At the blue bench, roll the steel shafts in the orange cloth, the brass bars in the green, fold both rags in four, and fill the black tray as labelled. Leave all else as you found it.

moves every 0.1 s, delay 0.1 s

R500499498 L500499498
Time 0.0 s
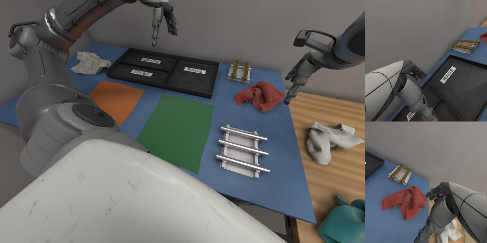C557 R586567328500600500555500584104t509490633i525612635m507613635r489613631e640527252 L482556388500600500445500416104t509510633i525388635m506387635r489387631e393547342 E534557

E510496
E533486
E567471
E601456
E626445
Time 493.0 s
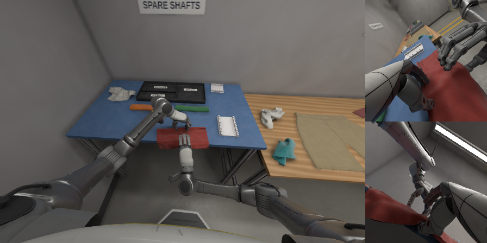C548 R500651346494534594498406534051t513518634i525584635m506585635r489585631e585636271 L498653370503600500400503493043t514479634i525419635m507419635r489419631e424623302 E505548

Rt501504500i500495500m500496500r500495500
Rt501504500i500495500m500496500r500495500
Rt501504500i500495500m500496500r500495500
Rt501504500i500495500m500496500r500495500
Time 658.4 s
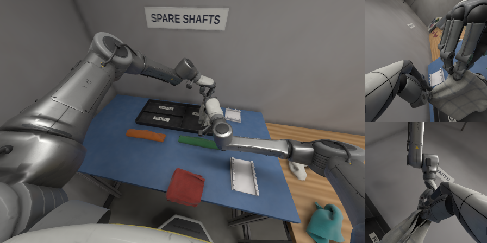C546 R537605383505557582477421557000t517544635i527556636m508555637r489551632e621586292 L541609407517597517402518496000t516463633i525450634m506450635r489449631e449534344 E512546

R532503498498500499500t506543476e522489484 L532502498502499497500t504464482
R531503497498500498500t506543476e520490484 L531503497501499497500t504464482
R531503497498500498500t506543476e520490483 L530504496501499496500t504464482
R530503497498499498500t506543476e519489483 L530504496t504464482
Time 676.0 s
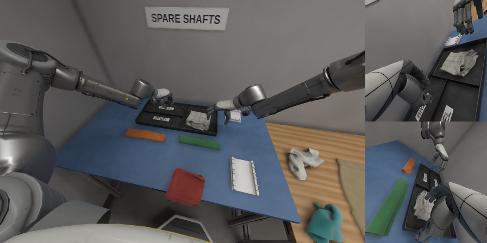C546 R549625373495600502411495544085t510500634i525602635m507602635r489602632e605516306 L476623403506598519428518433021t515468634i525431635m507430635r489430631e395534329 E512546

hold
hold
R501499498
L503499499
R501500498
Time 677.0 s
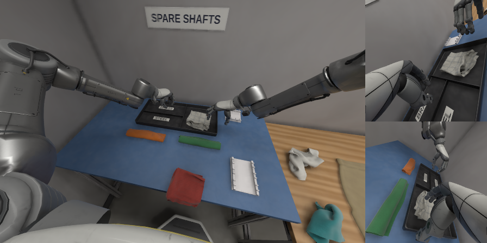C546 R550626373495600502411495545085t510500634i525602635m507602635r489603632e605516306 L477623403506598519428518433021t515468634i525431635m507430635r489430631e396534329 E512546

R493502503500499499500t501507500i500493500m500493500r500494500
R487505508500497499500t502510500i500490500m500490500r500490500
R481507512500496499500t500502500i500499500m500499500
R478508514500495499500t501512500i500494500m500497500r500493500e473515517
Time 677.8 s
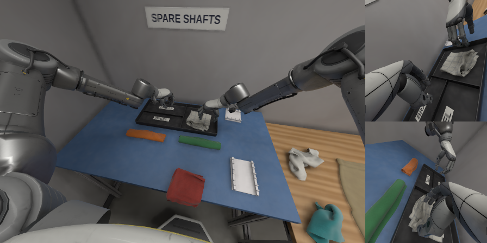C546 R535632383498600500406498535060t512513634i525589636m506591635r489591632e589525316 L477623403506598519428518433021t515468634i525431635m507430635r489430631e396534329 E512546

R478509514500496499500t499500500i500499500m500499500e476525512
R479509512500496499500i500503500m500499500e478525510
R480510510500496499500e481528509
R483511507501496499500e485529508
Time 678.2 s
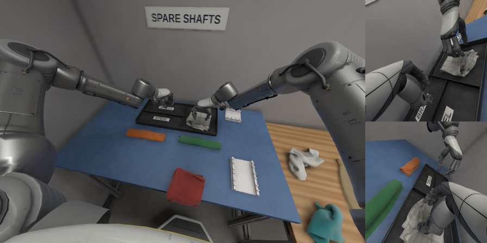C546 R527635387500600499404500529057t513515634i525588635m506589635r489590632e582531319 L477623403506598519428518433021t515468634i525431635m507430635r489430631e396534329 E512546

R486513505501496500500e488530506
R489513503501497501500t500499500e493530504
R491514501500497501500e494531503
R495513500e496528503
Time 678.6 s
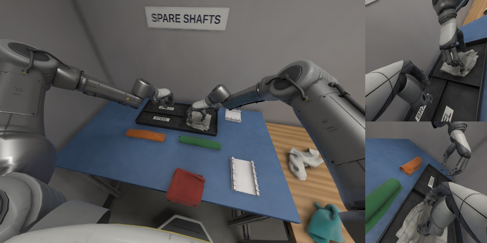C546 R521641390500600500403500524059t512513634i525589635m506589635r489590632e578541321 L477623403506598519428518433021t515468634i525431635m507430635r489430631e396534329 E512546

R498514498e496522501
R500513498e498521500
R500512497e499521500
R501512498e498520499
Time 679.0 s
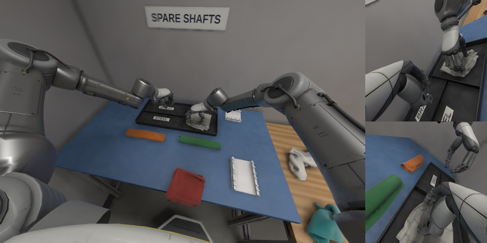C546 R520648390500600500403500523060t512513634i525589635m506589635r489590632e578551321 L477623403506598519428518433021t515468634i525431635m507430635r489430631e396534329 E512546

R501513497e498522500
R500511498e498519498
R500509498e497518499
R500505498e497514499
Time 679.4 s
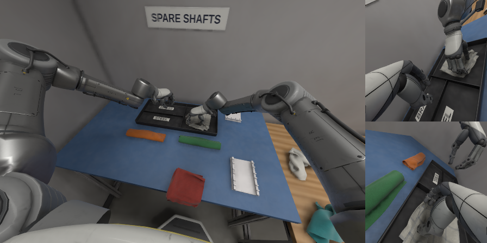C546 R520652390500600500403500523059t512513634i525589635m506589635r489590632e578555321 L477623403506598519428518433021t515468634i525431635m507430635r489430631e396534329 E512546

Re498511499
hold
Rm500501501e499511499
hold
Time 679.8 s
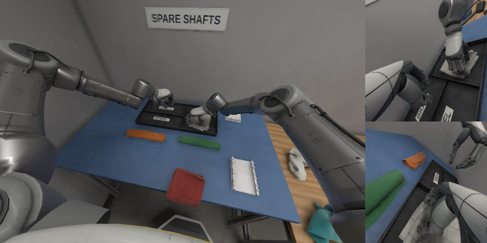C546 R520653390499600500403499523059t512513634i525589635m506588635r489590632e579559320 L477623403506598519428518433021t515468634i525431635m507430635r489430631e396534329 E512546

R502500498
R502496498
R501490498m500501501
R501484498
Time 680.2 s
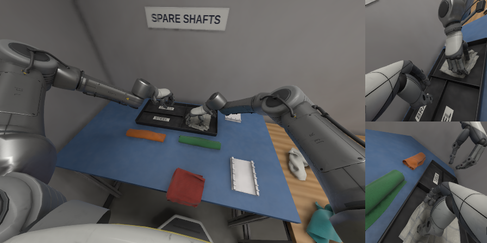C546 R520651390500600500403500523060t512513634i525589635m506589636r489590632e580557320 L477623403506598519428518433021t515468634i525431635m507430635r489430631e396534329 E512546

R501480498
R504481497
R508484496
R513488495m500499499
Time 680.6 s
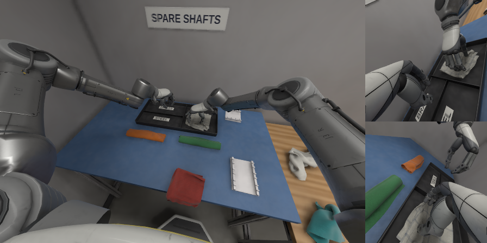C546 R521644390500600500403500524060t512513634i525589635m506590636r489590632e582551320 L477623403506598519428518433021t515468634i525431635m507430635r489430631e396534329 E512546

R516492493
R517495493
R514498494
R509503496
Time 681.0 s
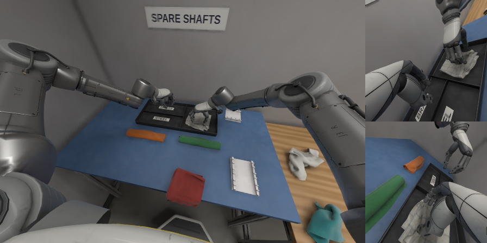C546 R527642388500600500403500523059t512513634i525589635m506588635r489590632e588548319 L477623403506598519428518433021t515468634i525431635m507430635r489430631e396534329 E512546

R505509497
R502512498
R501514498
R501513497
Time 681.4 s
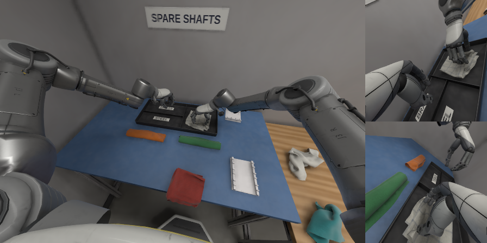C546 R528647387500600500403500523059t512513634i525589635m506589635r489590632e588552319 L477623403506598519428518433021t515468634i525431635m507430635r489430631e396534329 E512546

R502513497
R502512498
R501510498
R501506498
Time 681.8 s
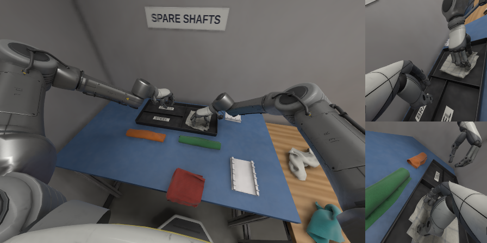C546 R529652387500600500403500523059t512513634i525589635m507588635r489590632e587556319 L477623403506598519428518433021t515468634i525431635m507430635r489430631e396534329 E512546

Rm500501501
Rm500502501
R500501499m500503501
hold
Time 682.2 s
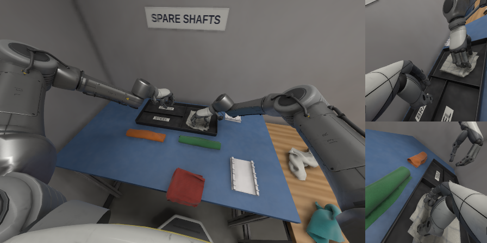C546 R529653387500600500403500523059t512513634i525589635m507587635r489589632e587557319 L477623403506598519428518433021t515468634i525431635m507430635r489430631e396534329 E512546

R500500498
R501495498m500503501
R501489498m500503501
R501483498
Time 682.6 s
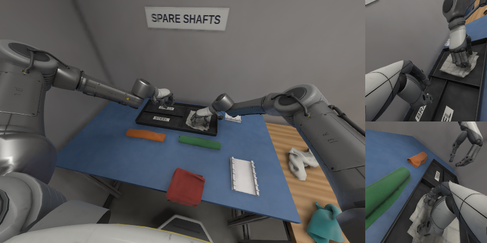C546 R529651387500600500403500523060t512513634i525589635m507590636r489590632e588555318 L477623403506598519428518433021t515468634i525431635m507430635r489430631e396534329 E512546

R502479498m500499500
R505477496500501500500
R509478493500502500500
R515478490500504500500
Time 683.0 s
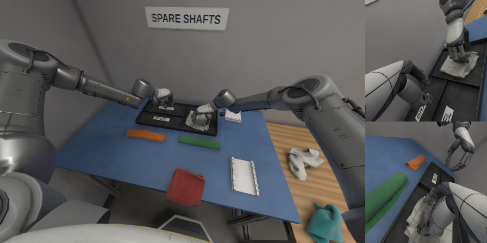C546 R530643386500600500403500525060t512513634i525589635m507589636r489590632e591547318 L477623403506598519428518433021t515468634i525431635m507430635r489430631e396534329 E512546

R520480487500505500500
R523481485500506500500
R523481484500506500500
R523481485499506500500
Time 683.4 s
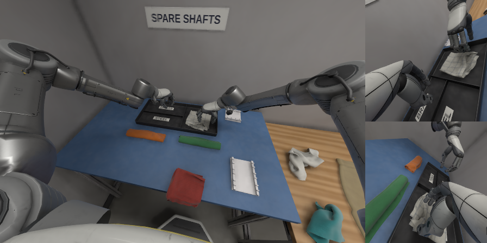C546 R538636382500600501405500532060t512513634i525589635m507589636r489590632e599540314 L477623403506598519428518433021t515468634i525431635m507430635r489430631e396534329 E512546

R523481485499505500500
R520484487499505500500
R516487489500504500500
R510492493500502500500
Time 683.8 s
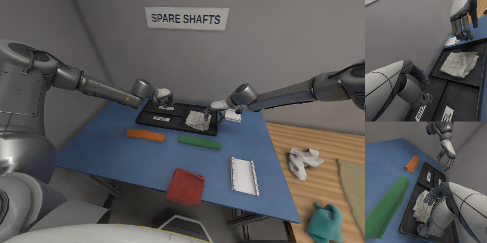C546 R547629377500600500408500539060t512513634i525589635m507589636r489590632e609530308 L477623403506598519428518433021t515468634i525431635m507430635r489430631e396534329 E512546

hold
hold
hold
R500499498 Lt500501500i500499500m500499500
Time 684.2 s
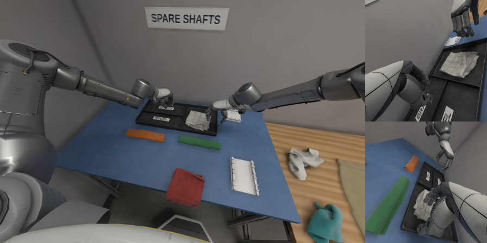C546 R548628376500600500408500540060t512513634i525589635m507589636r489590632e610529307 L477623403506598519428518433021t515468634i525431635m507430635r489430631e396534329 E512546

R502498496500501500500 L498499496500499500500t499504500i500496500m500496500r500496500
R504497494500503501500 L495499493499498500500t499507500i500492500m500493500r500493500
R507495492501505501500 L489501489498495500500t498510499i500490500m500490500r500490500
R509494488501507502500 L484502485498493500500t498511499i500489500m500489500r500489500
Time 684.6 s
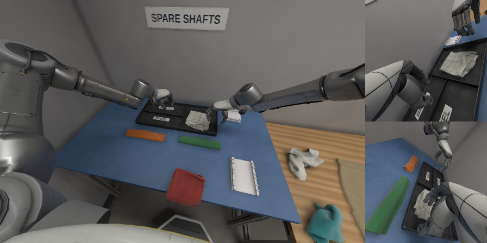C546 R549627374499600500410499543060t512513634i525589635m507589636r489590632e612528305 L474623401505598518430517430036t514475634i525423635m507423635r489423631e394533328 E512546

R512493485502509502500 L480503480497491499500t498511500i500489500m500489500r500489500
R514492483502511502500 L477503478496490499500t498511500i500489500m500489500r500489500
R515492483502511502500 L476504477496489500500t498511500i500489500m500489500r500489500
R515492483502511503500 L476504478496489500500t498510500i500490500m500490500r500490500
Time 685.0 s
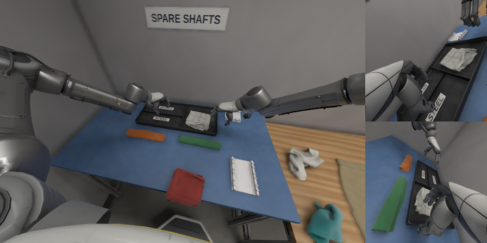C546 R554625369497600503417495556060t512513634i525589635m507589636r489590632e621525298 L465625393504599514441514421064t512489634i525409635m507409635r489408631e386533322 E512546

R515493483501511503500 L476505478495489500500
R515492483501511503500 L476505478495489500500
R514492483502511502500 L477505478496489500500
R513493483502512502500 L479506479497490500500
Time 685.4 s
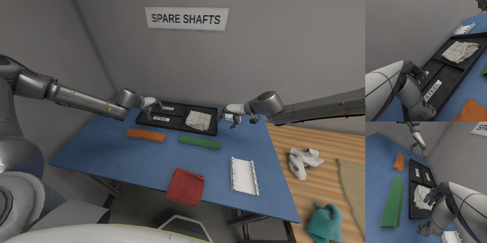C546 R560622363494600506427491568060t512513634i525589635m507589636r489590632e630524290 L455627384503600509454509411077t511496634i525403635m507403635r489402631e379532316 E512546

R512493483502512502500 L482508481497491500500
R511493483503512502500 L485511483497492500500
R509494483504512502500 L488513485498493501500
R508495482504512503500 L490514486499493501500
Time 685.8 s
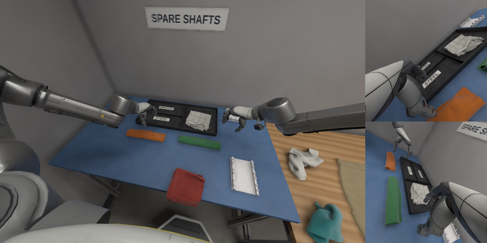C546 R564619357492599511439487578060t512513634i525589635m507589636r489590632e635523283 L450631378503600506464506407077t511496634i525403635m507403635r489402631e376534312 E512546

R508495482503512503500 L490514486499493501500e499507500
R508494482503512502500 L490514485499494500500
R508494483504512502500 L491513486499494500500
R507495484504512502500 L491514486499494501500
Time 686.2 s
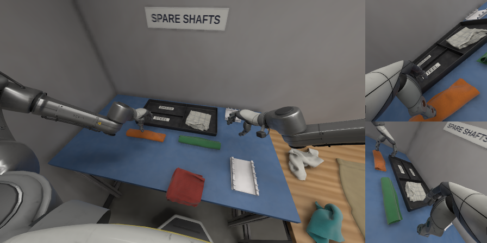C546 R567617351491598518454480587060t512513634i525589635m507589636r489590632e641525275 L445637372502600505473505404077t511496634i525403635m507403635r489402631e373537311 E512546

R506497485503510502500 L492514489499495501500
R505497487503509501500 L494514492499497500500
R503498489503507501500 L497514495500498500500
R502499491504506501500 L499514497
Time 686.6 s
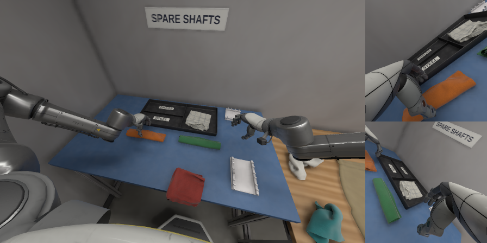C546 R570615346492597524469474591060t512513634i525589635m507589636r489590632e646529268 L442644369501600504479504402077t511496634i525403635m507403635r489402631e372542310 E512546

R502500492503506501500 L500514498
R501500492503506501500 L500513499
R501500493503505501500 L499513499e505508506
R501500493503505501500 L500513499
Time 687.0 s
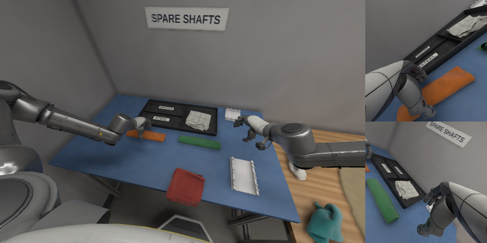C546 R570615343492595529477470592060t512513634i525589635m507589636r489590632e647532266 L442650368501600504480504402077t511496634i525403635m507403635r489402631e373546312 E512546

R501499493503505500500 L500512499500500500500
R501499494503504500500 L500510499
R501500495502503500500 L500507498
R501500496 L500504498
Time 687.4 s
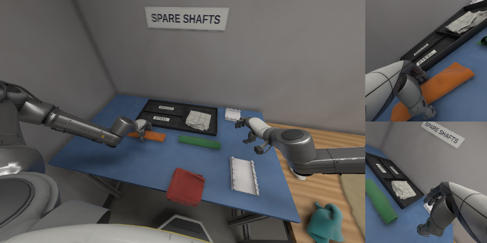C546 R571615341494594533482466593060t512513634i525589635m507589636r489590632e648535266 L442654368501600504480504402077t511496634i525403635m507403635r489402631e374549313 E512546

L500501499
hold
hold
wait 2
R499499500
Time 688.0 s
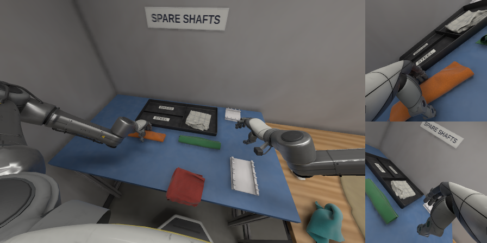C546 R571615341494594533483466593060t512513634i525589635m507589636r489590632e648535266 L442654368501600503480503402077t511496634i525403635m507403635r489402631e374549313 E512546

hold
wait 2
Lt501497500i500504500m500504500r500503500
Lt501495500i500506500m500505500r500505500
Lm500505500
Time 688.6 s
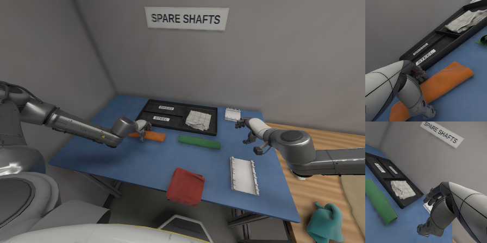C546 R571615341494594533483466593060t512513634i525589635m507589636r489590632e648535266 L442654368501600503480503402075t511496634i525405635m507405635r489404631e374549313 E512546

Lt501495500i500506500m500505500r500505500
Lt501495500i500505500m500505500r500505500
Lt501494500i500505500m500505500r500505500
Li500505500m500505500r500505500
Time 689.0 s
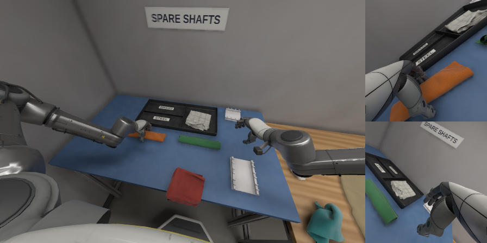C546 R571615341494594533483466593060t512513634i525589635m507589636r489590632e648535266 L442654368501600503480503402066t511494634i525412635m507411635r489410631e374549313 E512546

Lt501494500i500505500m500505500r500505500
Lt501494500i500505500m500505500r500505500
Lt501493500i500505500m500505500r500505500
Li500505500m500505500r500505500
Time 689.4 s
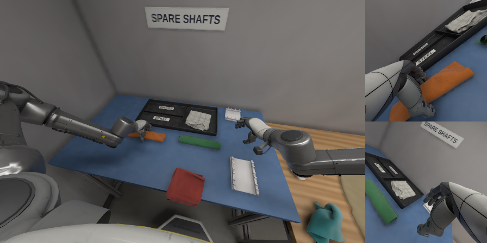C546 R571615341494594533483466593060t512513634i525589635m507589636r489590632e648535266 L442654368501600503480503402058t512491634i525417635m507417635r489417631e374549313 E512546

Lt501493500i500505500m500505500r500505500
Lt501493500i500505500m500505500r500505500
Li500505500m500505500r500505500
Lt501494501i500505500m500505500r500505500
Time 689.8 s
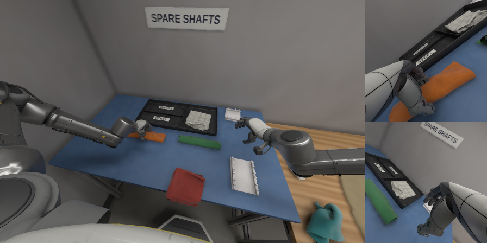C546 R571615341494594533483466593060t512513634i525589635m507589636r489590632e648535266 L442654368501600504480504402049t512487634i525422636m507422635r489422632e374549313 E512546

Li500506500m500505500r500506500
Lt500498500i500506500m500506500r500506500
Li500508499m500506499r500507499
Li500509499m500507499r500501499
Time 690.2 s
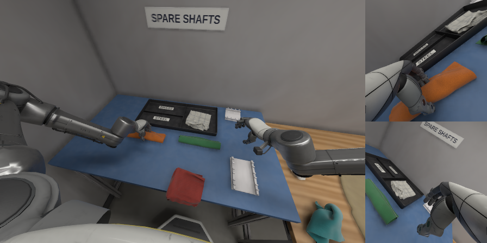C546 R571615341494594533483466593060t512513634i525589635m507589636r489590632e648535266 L442654369501600504480504402048t512489634i525425636m507425636r489426632e374549313 E512546

Lt501496500m500507499
Lt501496500i499503499
Lt501487499i499508498m500504498r500501500
Lt503471496i498516495m499509496r500503499
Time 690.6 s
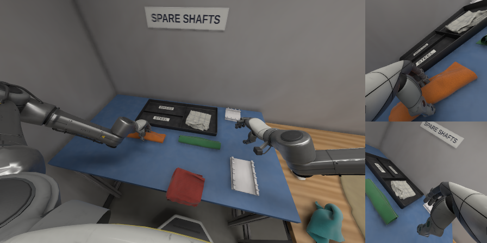C546 R571615341494594533483466593060t512513634i525589635m507589636r489590632e648535266 L442654369501600504480504402048t512491634i525427636m507427637r489426631e374549313 E512546

Lt504456490i497524492m499513495r500505499
Lt505453488i497526491m499514495r500505499
Lt505453488m500515495
Lt505453487i497527490r500505499
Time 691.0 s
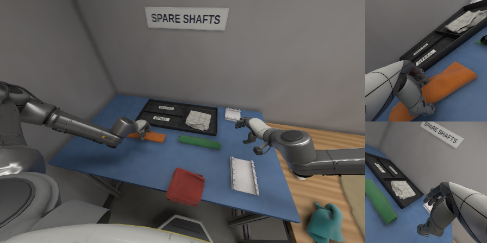C546 R571615341494594533483466593060t512513634i525589635m507589636r489590632e648535266 L442654369501600504480504402046t512489634i526427636m506427636r489427631e374549313 E512546

Lt505452487i496528490m499517494
Lt505451487i495529490m499518494
Lt506451486
Lt506450486i495530489m499519494
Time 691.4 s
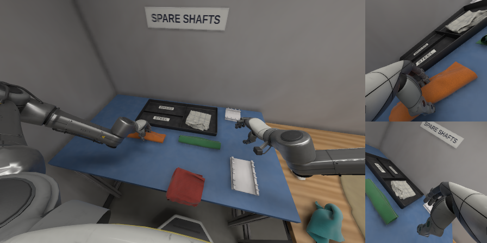C546 R571615341494594533483466593060t512513634i525589635m507589636r489590632e648535266 L442654369501600504480504402046t512489634i527428636m507427636r489427631e374549313 E512546

Lt506449486
Lt506449485
Lt506448485i494530489m498520493r500505499
Lt506447485
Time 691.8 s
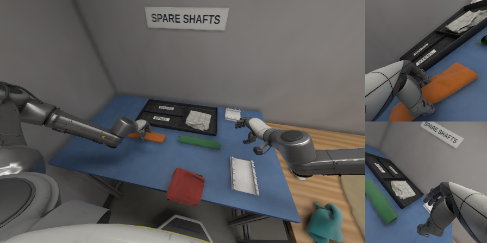C546 R571615341494594533483466593060t512513634i525589635m507589636r489590632e648535266 L442654369501600504480504402045t512490634i528429637m508428637r489428631e374549313 E512546

Lt506447485
Lt506446484i492530488m499520492r500505499
Lt507446484
Lt507446484
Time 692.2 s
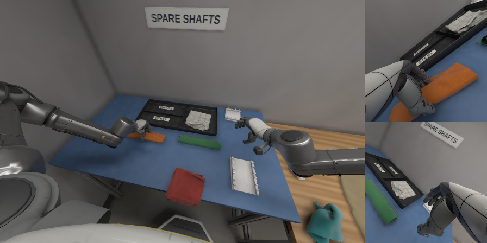C546 R571615341494594533483466593060t512513634i525589635m507589636r489590632e648535266 L442654369501600504480504402045t512490634i528430637m508428637r489428631e374549313 E512546

Lt507446484
Lt507446484
Lt507446484i495531487
Lt507446484
Lt507446484r500505499
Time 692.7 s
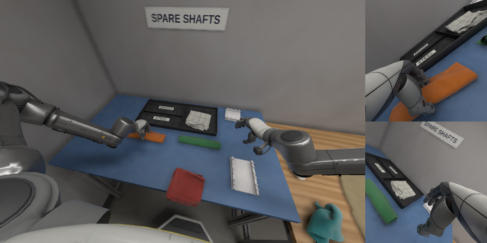C546 R571615341494594533483466593060t512513634i525589635m507589636r489590632e648535266 L442654369501600504480504402045t512490634i522429637m508428637r489428631e374549313 E512546

Lt507446484m498520492r500505499
Lt507446484
L499500498t507446484r500505499
Lt507446484
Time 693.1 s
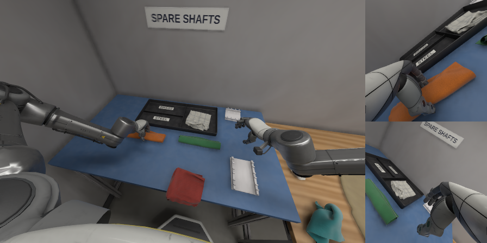C546 R571615341494594533483466593060t512513634i525589635m507589636r489590632e648535266 L442654369501600504479504402045t512490634i519429637m506429637r489429631e374549313 E512546

L499498498t507446484r500505499
L499495498t507446484
L499492499t507446484
L500489499t507446484r500505498
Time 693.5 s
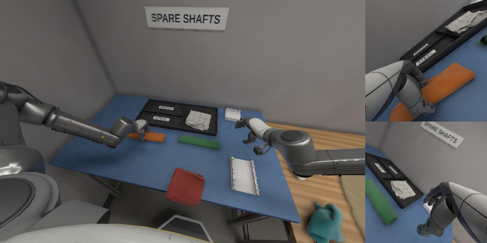C546 R571615341494594533483466593060t512513634i525589635m507589636r489590632e648535266 L442653368501600504480504402044t512489634i519429637m506429637r489431631e374548312 E512546

L500490498t506447484r500505499
L500494499t504462487i502523491m500514494
L500492500t503468488i502522491m500512496
L500491499t503466487i501524491m500513496r500502500
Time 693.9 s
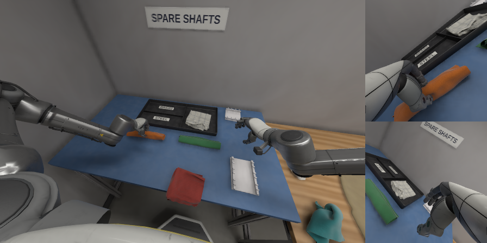C546 R571615341494594533483466593060t512513634i525589635m507589636r489590632e648535265 L442650368501600504480504402015t515470633i521440635m506438635r489436630e373546311 E512546

L500492498t504463485i499525489m500515494r500502500
L501493498t504462484i499526488m500516493r500502500
L501493499t505461484i497527488m499517493r500503499
Lt505460483
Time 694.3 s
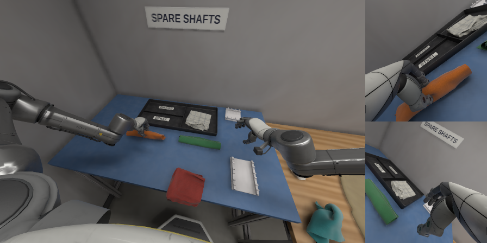C546 R571615341494594533483466593060t512513634i525589635m507589636r489590632e648535266 L442648368501600504480504402014t515471633i525442636m507439637r489437630e373545311 E512546

Lt505459483i494526488m498518492
Lt505457483i494527488
Lt505457482m501518491
Lt506455482i493527487m501518491
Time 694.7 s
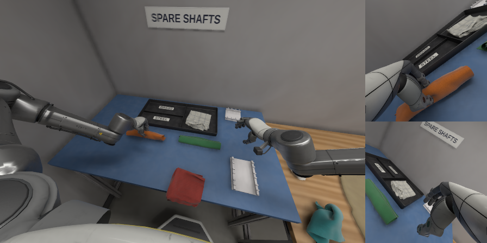C546 R571615341494594533483466593060t512513634i525589635m507589636r489590632e648535265 L442648368501600504480504402014t515474634i525444636m503441637r489439629e373545311 E512546

Lt506454481m502518491r500501500
Lt506453481
Lt506452480m495518491
Lt506452480m497519491r500502500
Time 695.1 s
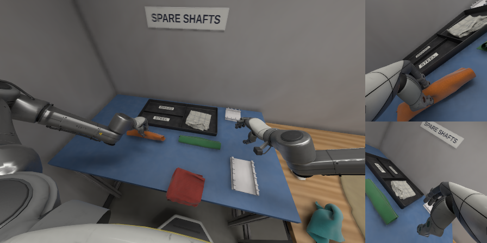C546 R571615341494594533483466593060t512513634i525589635m507589636r489590632e648535266 L442648368501600504480504402014t514474635i526445636m507442638r489439630e373545311 E512546

Lt506452480
Lt506452480
Lt507452480r500502499
Lt507451480
